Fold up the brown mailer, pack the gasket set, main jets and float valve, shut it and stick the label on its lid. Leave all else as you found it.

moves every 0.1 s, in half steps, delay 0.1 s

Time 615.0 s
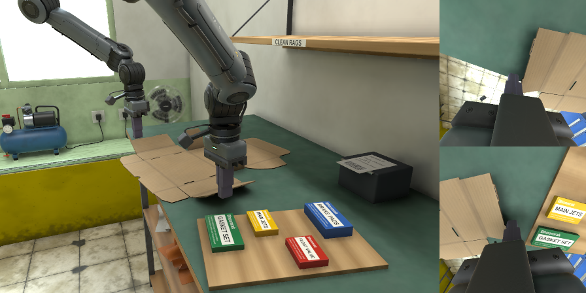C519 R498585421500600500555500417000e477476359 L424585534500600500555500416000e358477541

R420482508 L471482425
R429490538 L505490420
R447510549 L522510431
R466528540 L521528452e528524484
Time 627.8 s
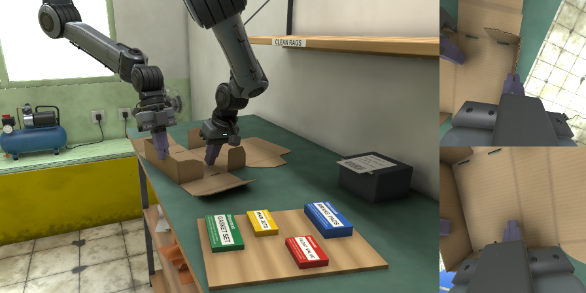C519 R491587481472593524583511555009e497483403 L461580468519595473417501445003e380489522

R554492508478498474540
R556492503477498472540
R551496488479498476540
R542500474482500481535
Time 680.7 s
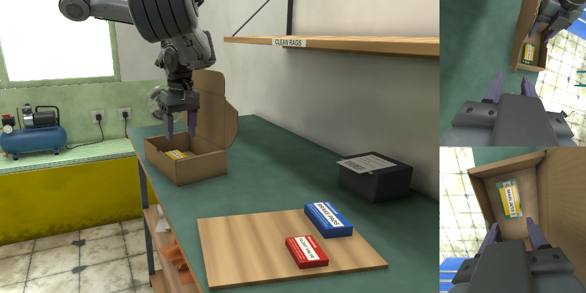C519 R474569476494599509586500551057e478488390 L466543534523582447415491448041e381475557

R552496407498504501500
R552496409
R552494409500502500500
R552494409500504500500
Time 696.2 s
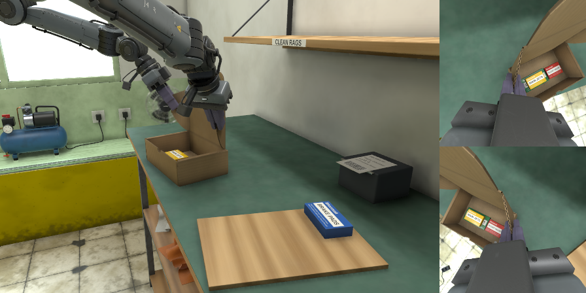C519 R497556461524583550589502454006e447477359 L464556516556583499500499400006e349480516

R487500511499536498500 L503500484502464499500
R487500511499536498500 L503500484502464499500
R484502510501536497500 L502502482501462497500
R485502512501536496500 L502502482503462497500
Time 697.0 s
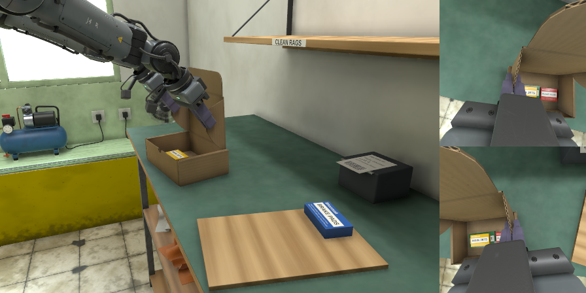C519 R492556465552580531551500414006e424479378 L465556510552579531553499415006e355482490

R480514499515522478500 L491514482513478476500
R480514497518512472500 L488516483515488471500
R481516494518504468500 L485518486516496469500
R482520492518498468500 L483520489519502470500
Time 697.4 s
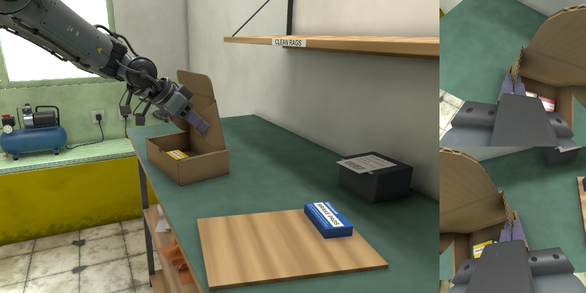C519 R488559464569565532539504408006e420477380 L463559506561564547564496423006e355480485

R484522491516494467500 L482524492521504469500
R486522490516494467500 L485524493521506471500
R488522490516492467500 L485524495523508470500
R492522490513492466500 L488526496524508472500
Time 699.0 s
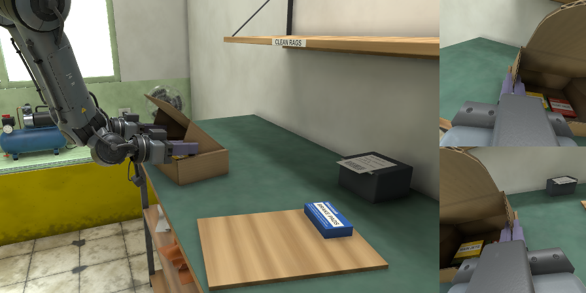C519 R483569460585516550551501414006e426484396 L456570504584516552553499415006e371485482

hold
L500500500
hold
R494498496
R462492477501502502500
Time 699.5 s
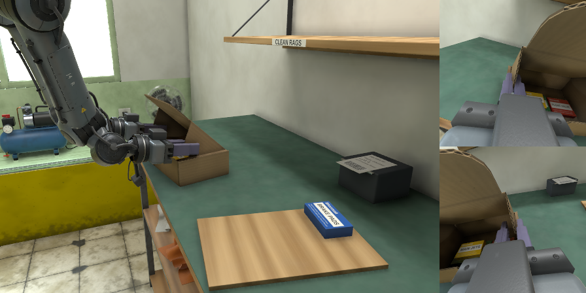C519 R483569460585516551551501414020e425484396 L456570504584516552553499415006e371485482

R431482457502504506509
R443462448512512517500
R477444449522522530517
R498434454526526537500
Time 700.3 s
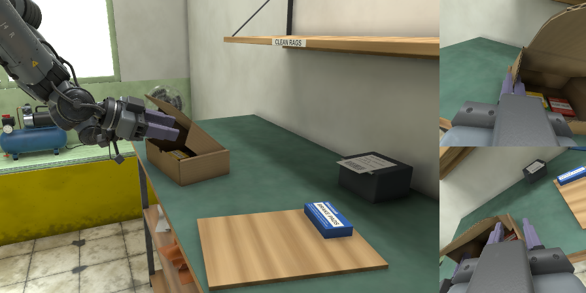C519 R473549443585539535518540410043e406462369 L456570504584516552553499415006e371485482

Re535514473
R503498501500500500500e548528479
Re551530484
Re553530487
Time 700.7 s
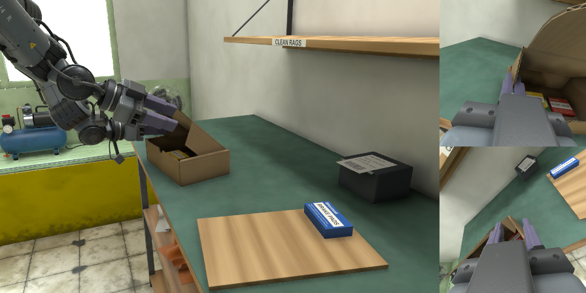C519 R473546442584543533512545411043e413465364 L456570504584516552553499415006e371485482

R502486512508508510500e533518490
R505462530520520527500e499498496
R503446544526526537500e477488506
R501442551527526539500
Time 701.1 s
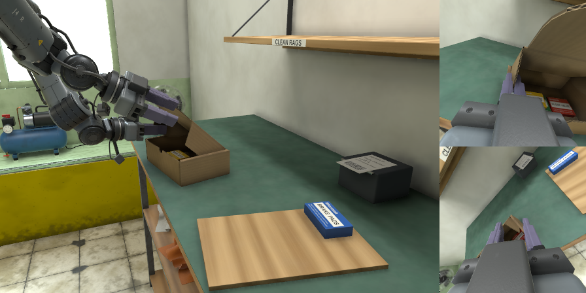C519 R473540446581551529497553416043e417467363 L456570504584516552553499415006e371485482

R502444552529526539500
R501448555529528539500
R494472561529528539500
R486506573529526539500
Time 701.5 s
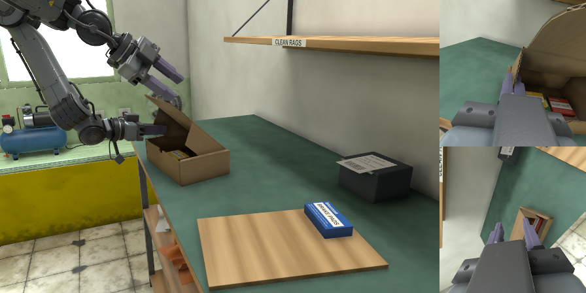C519 R473529458568568526462563432043e409466372 L456570504584516552553499415006e371485482

R482528581526526537500
R477536585527526539500e495524576
R474538558520520531500e517528543
R473536514505508519500e520520510
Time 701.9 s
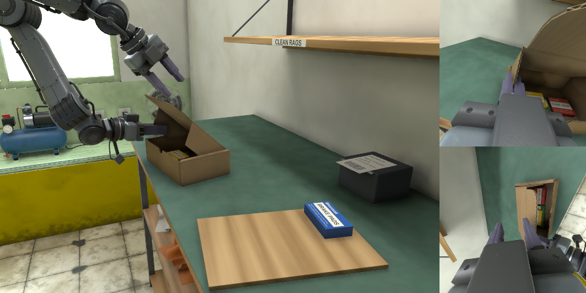C519 R468535476552581529433559456043e408471386 L456570504584516552553499415006e371485482

R474538488495500515500e511508500
R478540487491500516500e503502508
R487544492491500516500
R492550496491500516500e515516518
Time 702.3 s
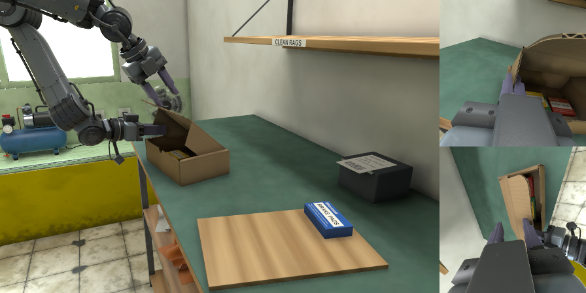C519 R464543475542587525425549455042e410473388 L456570504584515552553499415006e372485482

R500550500491500516500e534530518
R510546505492498513500e539530520
R518538508493498511500e528522524
R519528510495500508500e518516527
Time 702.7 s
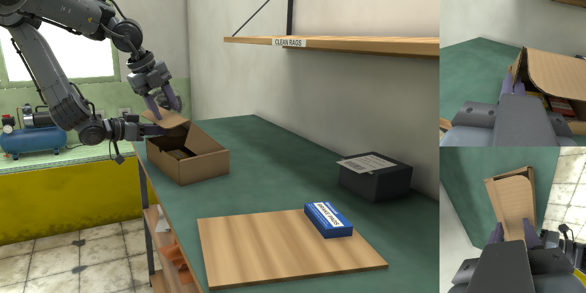C519 R464553475532593520421538452043e416478392 L456570504584516552553499415006e371485482

R518518508496500506500
R513512506
R504506501
R491494493
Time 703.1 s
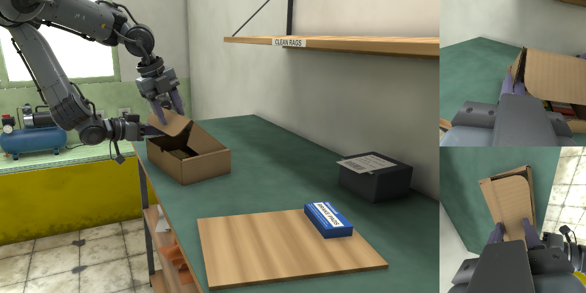C519 R467555477528594517419533451044e417480395 L457570505584516553553499415006e371485482

R483478489
R481464488e492492484
R487468492e502498487
hold
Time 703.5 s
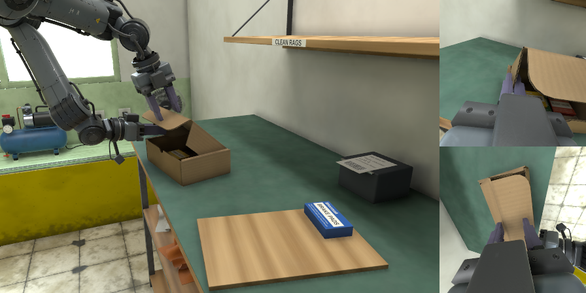C519 R463550475528594518419533451043e416478393 L456570504584516552553499415006e371485482

hold
L500500500500500500514
hold
R499500498
hold
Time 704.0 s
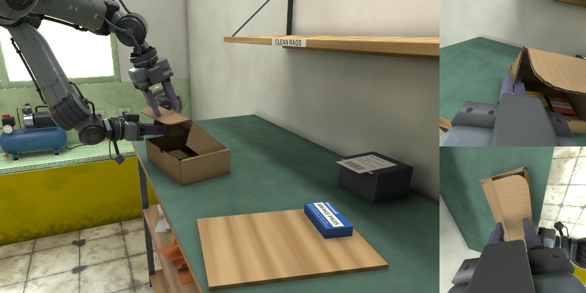C519 R463549474529594517419533451043e416478393 L456570504584516552553499415006e371485482

hold
R500500500
hold
L476494487
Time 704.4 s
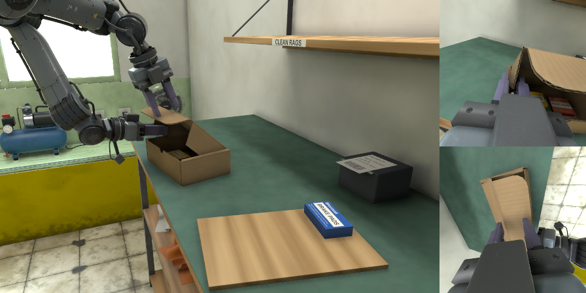C519 R463549474529594517419534451043e416478392 L456570504584516552553499415020e371485482

L437488467500502500500
L418486485505514507500
L429486532510532516497e383474593
L463490562512546521500
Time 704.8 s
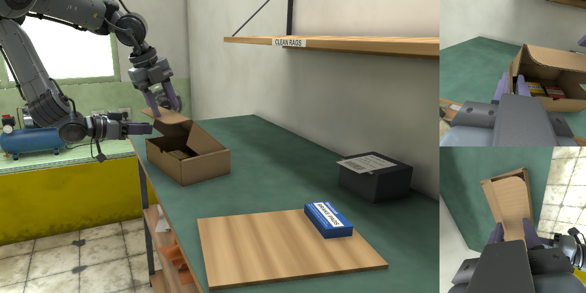C519 R463549474529594517419533451043e416478392 L442567503588520543543504410020e353481489

L499498558513550523500
L531506544513550523500
L545512537513550523500
L550514537513550523500
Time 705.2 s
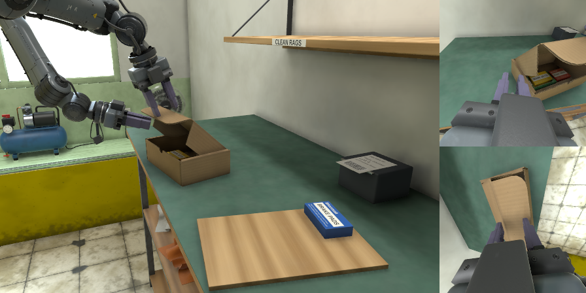C519 R463549474529594517419533451043e416478392 L446568514594533511505518402017e346477521

L551514537513550525490
L550514537513552525500
L548514538511552524495
L547516536511550524500
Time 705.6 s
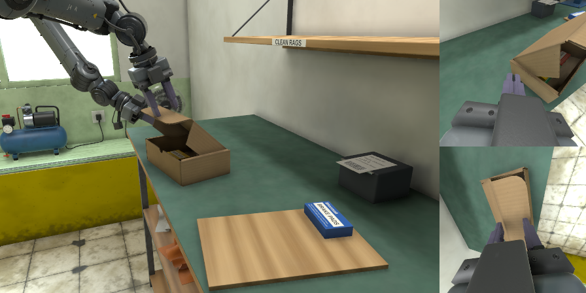C519 R463549474529594517419533451043e416478392 L456571522584550480464524410000e355473546

L548516532513550525500
L548518521513550525500
L548522508513550525500
L547526496511550526500
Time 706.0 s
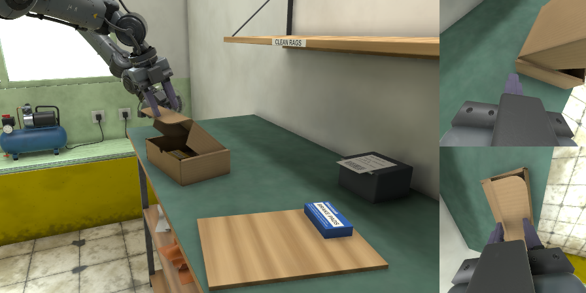C519 R463549474529594517419533451043e416478393 L466575527561567458430522432000e373471559

L546526492511550526500
L547526489513550525500
L548526487513550523500
L551520469510542522500
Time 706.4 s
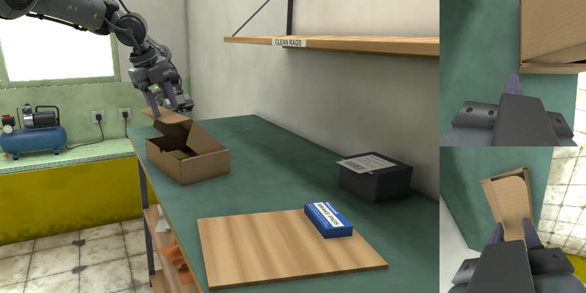C519 R463549474529594517419533451043e416478393 L476581525529580448407512465000e403472560

L554514438508530516500
L556510412506522511500
L552508403505516509500
L550506408505514507500
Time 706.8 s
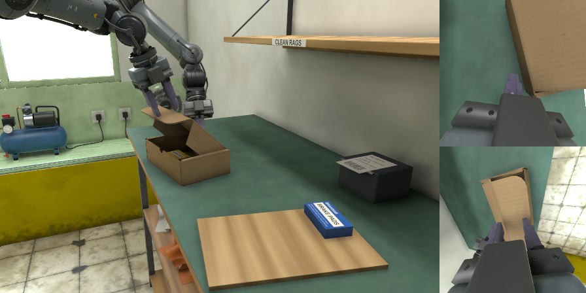C519 R463549474529594517419534451043e416478393 L488584509512585448401504484000e426472547

L544506416502512506500
L537504438501508504500
L521502465503504503500
L508500487503502501500
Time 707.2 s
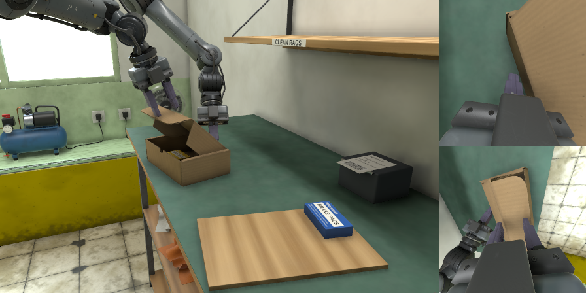C519 R463549474529594517419533451043e416478393 L495584495505586449400500490000e440471532

L501500496
hold
hold
R500500500500500500505 L497500499
L492502495498496501500
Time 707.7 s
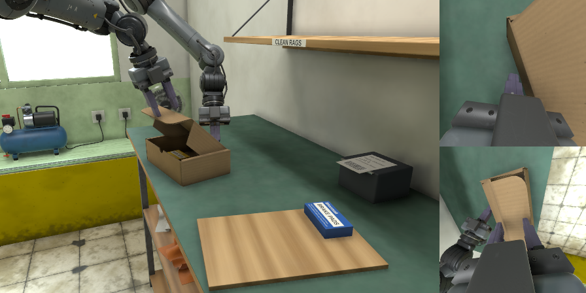C519 R463549474529594517419533451043e416478393 L496584495505586449400500491000e440471532

R501504502 L486502490498492501500
R511516502500496500500 L489500493500494500500
R521530505500492500489
R526534508
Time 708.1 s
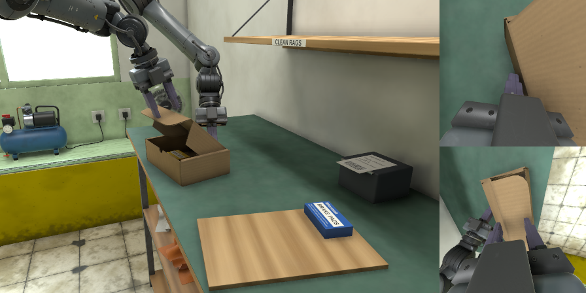C519 R464551475528594518420533449048e418480392 L493585494507586449401500487000e436473535

R525536510501498497488
R519536512504498494500
R515536507507500489500
R506536500510502481497
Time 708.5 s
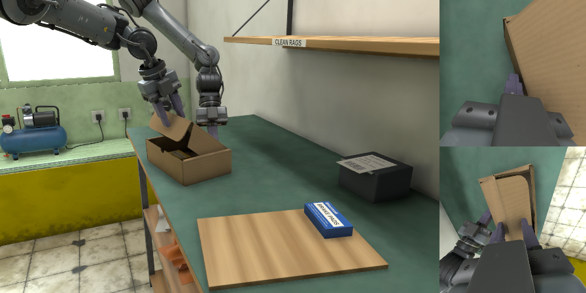C519 R468558477530593520422536448036e421481392 L494585494508586449401501486000e436473535

R498534494516502475500
R493534492518500472500
R495532493516500473500e510500475
R496528495515500476500
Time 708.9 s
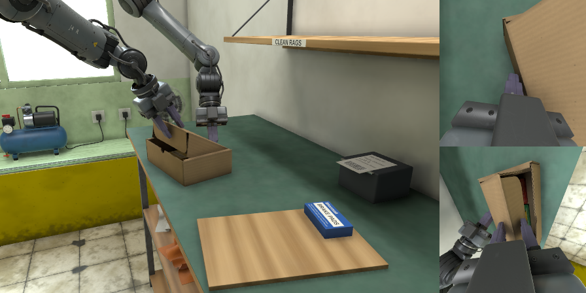C519 R467565476545584530430554453034e421480386 L494585494508586449401501486000e436473535

R497524497514500480500
R499516498510500488500
hold
hold
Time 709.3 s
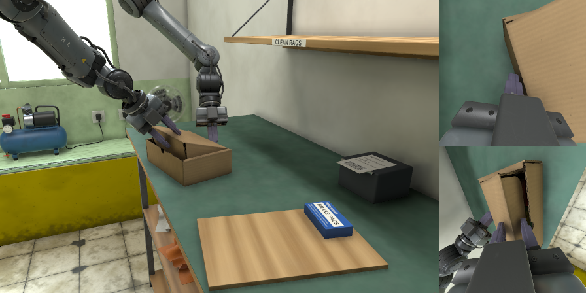C519 R466569475555575537437566458034e422480385 L494585494508586449401501486000e436473535

hold
R501500497491500512519
R497498497483498523529
R494500494482498528500
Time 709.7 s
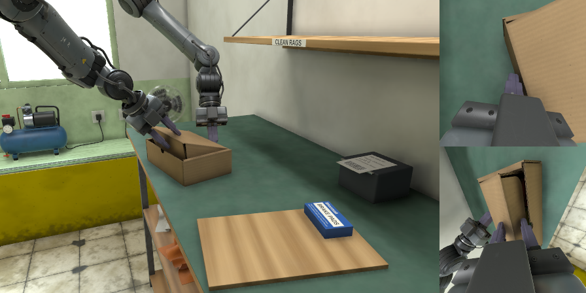C519 R466569475550580534434560455035e422480385 L494585494508586449401501486000e435473535

R491502493484500527500
R489504493486500520500
R487506494490500514500 L496500506500500500510
R491514493 L480498539501496502507
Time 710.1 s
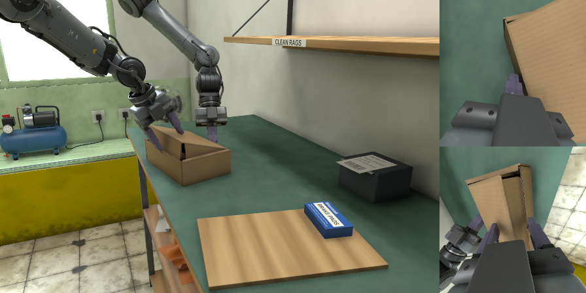C519 R464570473535591524426542448063e421480388 L494584494507586449401500487000e435473536

R494522494 L461494576501490502511
R492530496 L448492593501486502500
R493532498e510506505 L443490591501484504513
R495528498 L444488586501482504500
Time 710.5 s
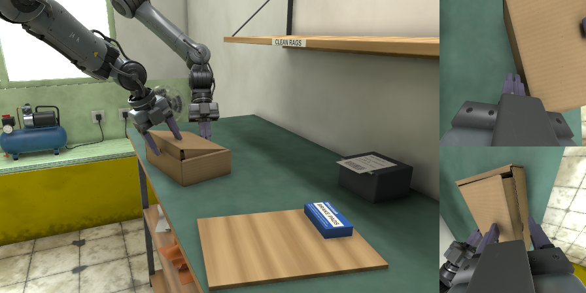C519 R463574472534591523425541448064e421480388 L486583507509586450402499480008e425473547

R497524499 L442488582501478504503
R499518498 L449482559502466506500e413486555
R501508497498500501500 L456474531503456508500
R512474492493494498500 L464468507503450509500
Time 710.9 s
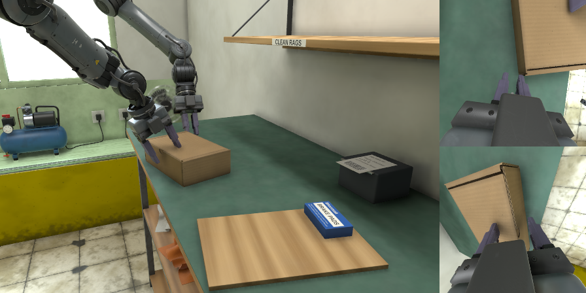C519 R462579472534591523425541448063e423481389 L473579524517588455409496458020e402470562

R527442482485488495494 L472466493503446509500
R549450470477478489500 L476466485503446509500
R564476460469468484489e545518490 L476468485505446509500
R576488456464464481500e557522494 L476468487505446509500
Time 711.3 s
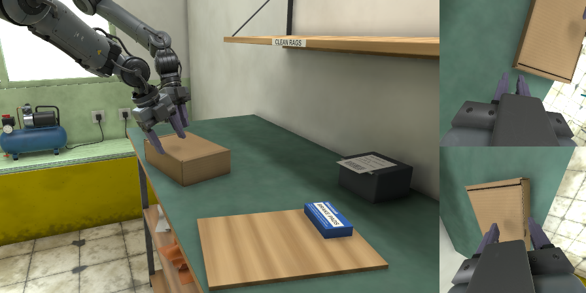C519 R470570467537592516435537434063e427483386 L466572523526591467434492425020e385469564

R577490455464464481487 L476468485503448509500
R576490456464464481500 L479474484503448509500
R575490454463464479495 L484480478503446509500
R576488456463464479500 L492486473505446509500
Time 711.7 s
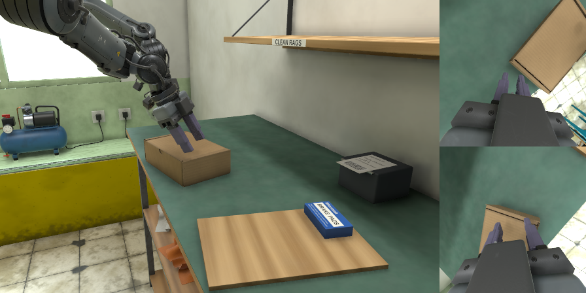C519 R484568459546589504458526413048e436486385 L462566520530593479465491407020e377469563

R574488458464464481500 L498492471505448509500
R573490461464464481500e554508489 L501496468503448509500
R568494465464464481497e548506491 L499496468503446509500
R565496468464464481500e526502497 L499496468505446509500
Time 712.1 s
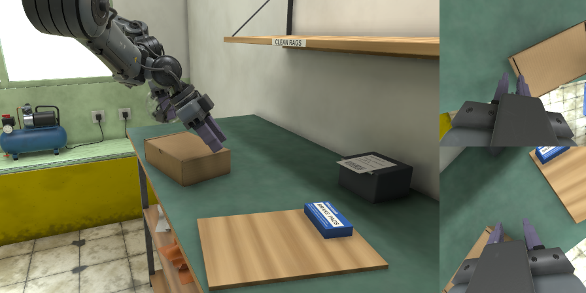C519 R503565449561579495490501400040e450488383 L461564513528596496511493401020e374476553

R561498474464464481500e518500498 L499496468505448509500
R558500477464464481500 L499496467505448509500
R560500476464466481500 L498496471503450509500
R558502477465466481500 L500496481502470506500
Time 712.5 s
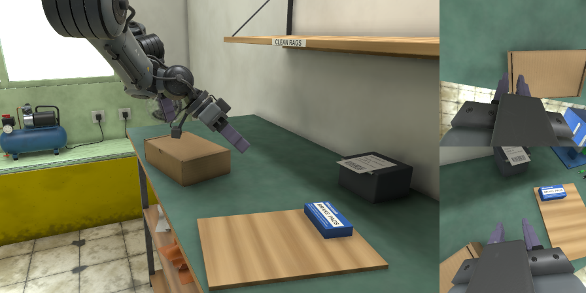C519 R517565443574567493516473405040e456488382 L460563506520598510549498413020e375483541

R556502480465464481500
R555502482464464483500
R557500482464464483500 L498500501500500500500
R557500482464464481500
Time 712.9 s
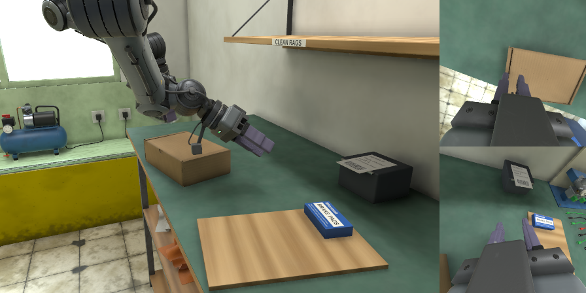C519 R529565439584554498533445423040e465487379 L460562505517598512557500418020e375483540

R555502482464464481500
R556502484465464481500
R555502482466464482500e549488482
R555502482464464483500e550486484
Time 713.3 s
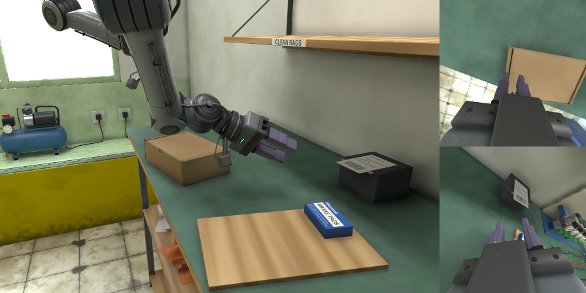C519 R542566435590542509541422452040e474485376 L460562504517598512557500418020e375483540

R555502482464464481500
R551504484464464481500
R551504484464464483500
R550502484467466484500
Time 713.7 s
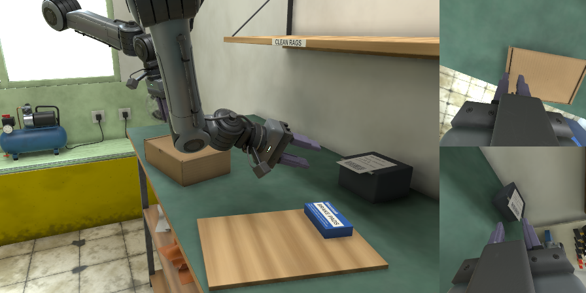C519 R554566432591533524537408487040e483482374 L460562504517598512557500418020e375483540

R544502486471470485500
R527502492481480490500
R513502495490490495500
R504502499
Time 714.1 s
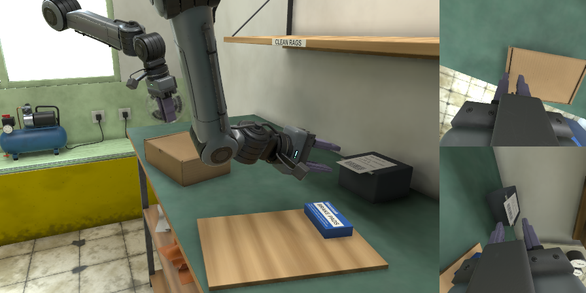C519 R562567429589530535528404510040e488480374 L460562504517598512557500418020e375483540

hold
hold
hold
R523514511502500499496
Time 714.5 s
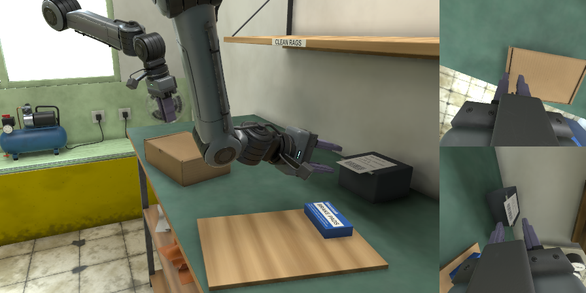C519 R562567429589530536527405511040e488480374 L460562504517598512557500418020e375483540

R546528522
R553528528
R545522520500500500500
R534516513
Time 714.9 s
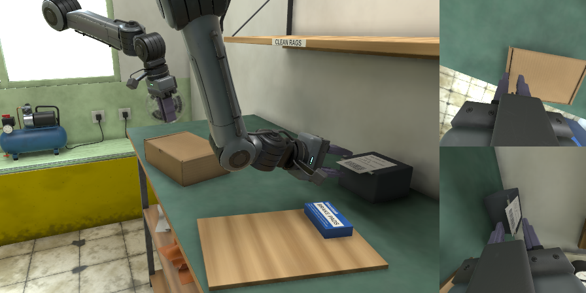C519 R571572434589529536527404510038e488484384 L460562505517598512557500418020e375483540

R525510510498500501496
R517506507
R510502503
R504502501
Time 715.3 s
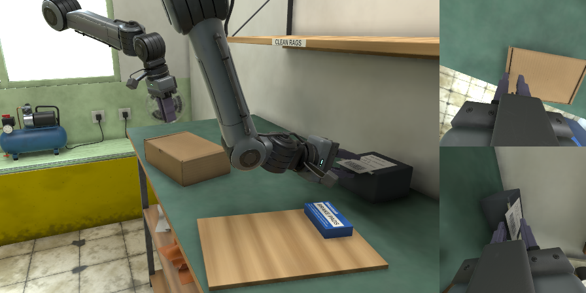C519 R576574436589529536527404511032e489485395 L460562504517598512557500418020e375483540

hold
hold
R498500501500500500496
hold
hold
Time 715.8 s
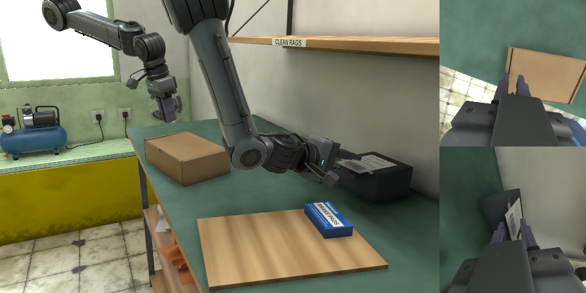C519 R576574436589529536527404511032e489486395 L460562504517598512557500418020e375483540

hold
R500500500500500500496
hold
R500500500500500500496
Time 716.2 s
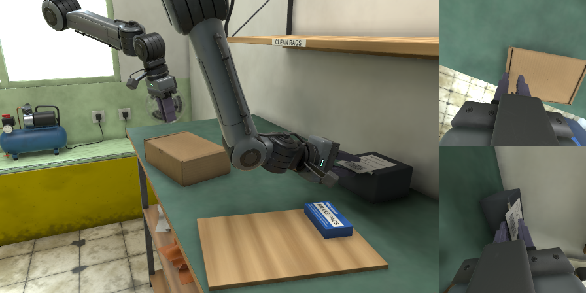C519 R576574436589529536527404511024e489486395 L460562504517598512557500418020e375483540

hold
R500500500500500500496
hold
R500500500500500500496
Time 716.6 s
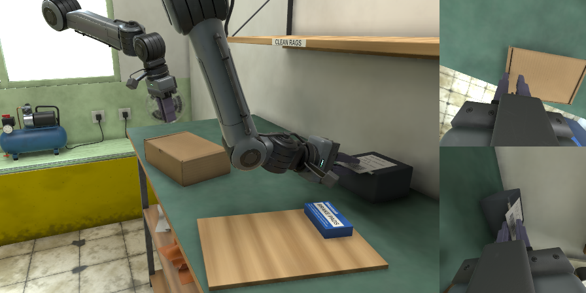C519 R576574436589529536527404511016e489486395 L460562504517598512557500418020e375483540

hold
R500500500500500500497
hold
R500500500500500500497
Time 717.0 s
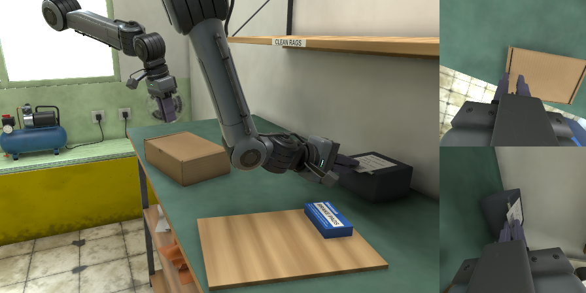C519 R576574436589529536527404511008e489486395 L460562504517598512557500418020e375483540

hold
R500500500500500500497
R499488498
R495478498
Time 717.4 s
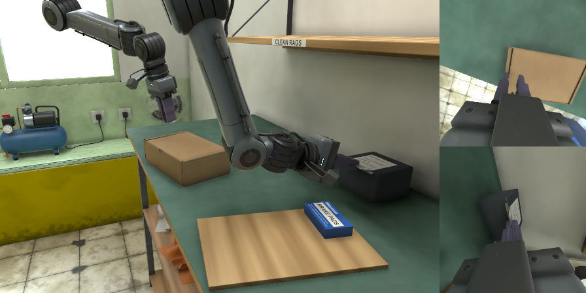C519 R577573436589528536526404511000e490485393 L460562504517598512557500418020e375483540

R487460494
R480452490501498502500e523466415
R459450487501488502500
R441452483500480500500
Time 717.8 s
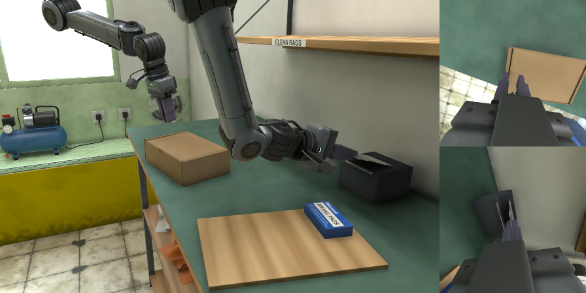C519 R573564435588529538527404511000e494478374 L460562504517598512557500418020e375483540

R424464485500472500500
R420474497499464498500
R426486514501460497500
R435494526502462499500
